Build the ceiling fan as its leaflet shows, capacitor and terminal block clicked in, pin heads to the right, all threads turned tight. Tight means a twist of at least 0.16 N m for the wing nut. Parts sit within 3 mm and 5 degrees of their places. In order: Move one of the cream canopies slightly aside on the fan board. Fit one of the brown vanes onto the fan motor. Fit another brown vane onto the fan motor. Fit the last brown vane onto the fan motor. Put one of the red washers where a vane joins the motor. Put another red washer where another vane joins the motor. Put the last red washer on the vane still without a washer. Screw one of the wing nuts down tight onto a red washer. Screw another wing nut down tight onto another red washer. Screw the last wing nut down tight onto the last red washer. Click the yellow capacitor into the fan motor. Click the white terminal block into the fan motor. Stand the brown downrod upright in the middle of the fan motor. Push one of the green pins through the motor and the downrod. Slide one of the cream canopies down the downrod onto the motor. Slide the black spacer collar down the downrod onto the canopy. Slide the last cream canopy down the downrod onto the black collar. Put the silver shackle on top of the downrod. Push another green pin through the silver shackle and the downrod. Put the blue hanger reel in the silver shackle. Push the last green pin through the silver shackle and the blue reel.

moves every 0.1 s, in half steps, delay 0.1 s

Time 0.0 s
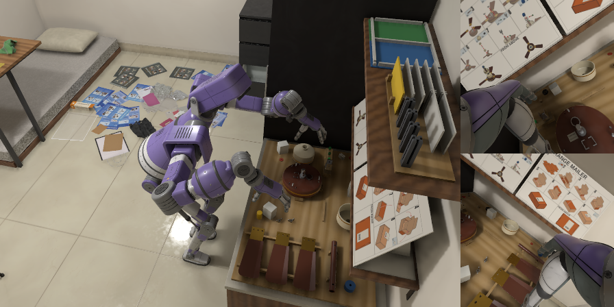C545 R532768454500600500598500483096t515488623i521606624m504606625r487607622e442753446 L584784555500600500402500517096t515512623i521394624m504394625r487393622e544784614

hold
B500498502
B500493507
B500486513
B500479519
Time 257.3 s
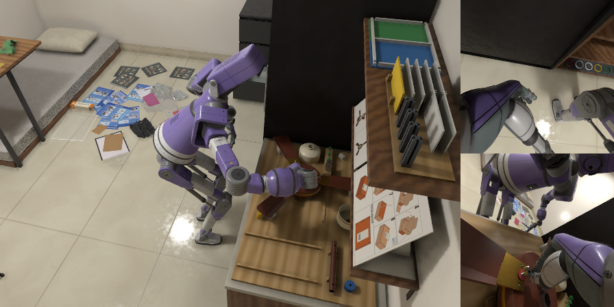C545 R569824529523592531450484585000t515538624i517551626m506545563r490542556e502779488 L481917688442561445435425486096t515512623i521394624m504394625r487393622e439819712

hold
hold
Rt502506498i501494498
R500500500499500502500t500502499i500498499
Rt500499500i500501500
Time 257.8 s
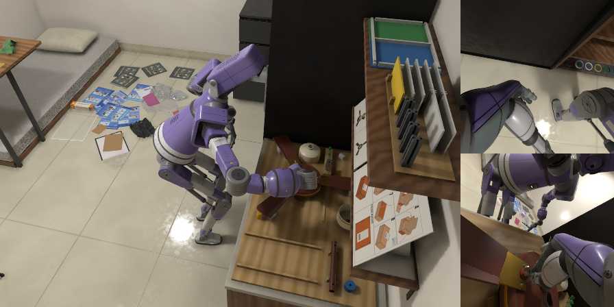C545 R569825529523592531450484585000t515538624i517552626m506545563r490542556e502779488 L481917688442561445435425486096t515512623i521394624m504394625r487393622e439819712

R500502500496500503500t500499500i500501500
R498500499482498513500t500498500i500502500e521490507
R496498498466496525500t500497500i500502500
R496498498459496530500t500494500i499507500m500500502r500499502
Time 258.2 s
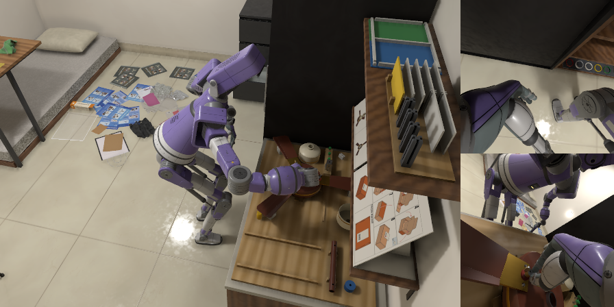C545 R569825528516596523450488586000t515536624i517554626m506545563r490542556e504778489 L481917688442561445435425486096t515512623i521394624m504394625r487393622e439819712

R496500498460506531500i498509499r500499505
R498502499477546522500i498508498m500499507r500498507
R498500499492590507500t501500500i499504499m500499504r500498506
R496500498498612499500t501502500i500500501m500498505r500499505
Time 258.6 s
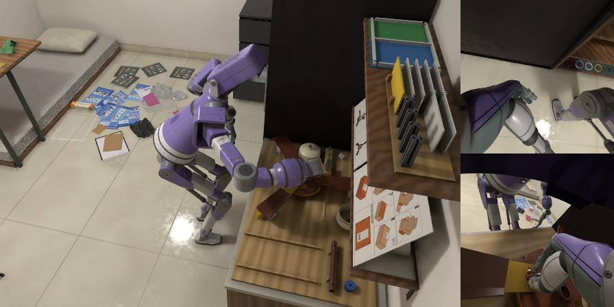C545 R568826527499600499471500596008t515530624i516563624m506544568r490541562e510777491 L482917688442560445435425486096t515512623i521394624m504394625r487393622e439819712

R500498500501616498500t500502500i500498501m500499504
R502500501501612498500
R500500500501608498500r500500501
R500498500502600496500t500499500m500501503
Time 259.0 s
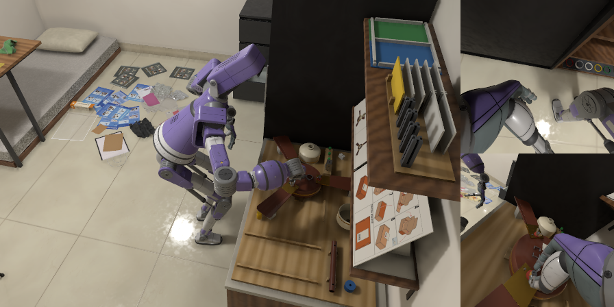C545 R567826527499600498553502585006t514532624i516562626m506543572r490540565e490775484 L481917688442561445435425486096t515512623i521394624m504394625r487393622e439819712

R500498500502594496500t501505499i501494498m500501501
R500500500501592498500t502511497i502488496m500501498r500500497
R500500500501590498500t502515496i502485495m500500497
R500500500501590498500t502513496m500500497r500500497
